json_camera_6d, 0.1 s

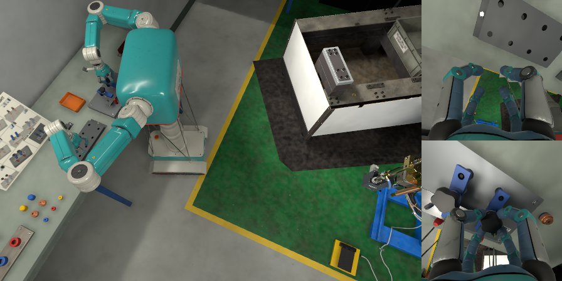R -604 -359 1468, 3 40 92, 63 -72 29, 28, tips 0 -22 122, 20 0 122, 0 20 122, -21 0 122. L -657 36 1255, 1 39 92, -69 -67 29, 41, tips 0 27 123, 27 0 123, 0 -27 123, -27 0 123. Base. Camera 1298, -1 -40 -92
{"right": {"position": [-0.604, -0.359, 1.468], "rotation": [-0.780, -0.567, 0.266, 0.625, -0.722, 0.295], "gripper": 0.028, "thumb": [0.000, -0.022, 0.122], "index": [0.020, 0.000, 0.122], "middle": [0.000, 0.020, 0.122], "ring": [-0.021, 0.000, 0.122]}, "left": {"position": [-0.657, 0.036, 1.255], "rotation": [-0.725, 0.639, -0.258, -0.689, -0.665, 0.288], "gripper": 0.041, "thumb": [0.000, 0.027, 0.123], "index": [0.027, 0.000, 0.123], "middle": [0.000, -0.027, 0.123], "ring": [-0.027, 0.000, 0.123]}, "base": [0.000, 0.000, 0.000]}

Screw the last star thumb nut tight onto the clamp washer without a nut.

{"right": {"position": [-0.605, -0.359, 1.467], "rotation": [-0.371, -0.851, 0.371, 0.929, -0.347, 0.133], "gripper": 0.013, "thumb": [0.000, 0.003, 0.108], "index": [-0.012, 0.000, 0.099], "middle": [0.000, -0.015, 0.097], "ring": [0.014, 0.000, 0.098]}, "left": {"position": [-0.657, 0.036, 1.256], "rotation": [-0.725, 0.639, -0.258, -0.689, -0.665, 0.288], "gripper": 0.040, "thumb": [0.000, 0.027, 0.123], "index": [0.027, 0.000, 0.123], "middle": [0.000, -0.026, 0.123], "ring": [-0.026, 0.000, 0.123]}, "base": [0.000, 0.000, 0.000]}
